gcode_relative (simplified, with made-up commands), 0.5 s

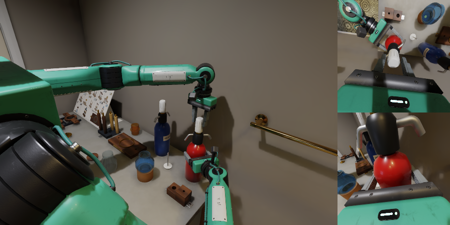R 681 -131 144, 54 83 -16, 84 -54 0, 89. L 678 -135 317, 0 0 -100, 5 100 0, 45. Base. Camera 58 -484 700, 68 58 -44, 66 -75 3

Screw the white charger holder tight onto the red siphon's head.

T1 G91 G1 X0.0 Y0.0 Z0.0 A0.0 B0.0 C0.0 S71.7
T2 G91 G1 X-0.1 Y-0.2 Z0.4 A0.3 B0.0 C63.8 S44.6
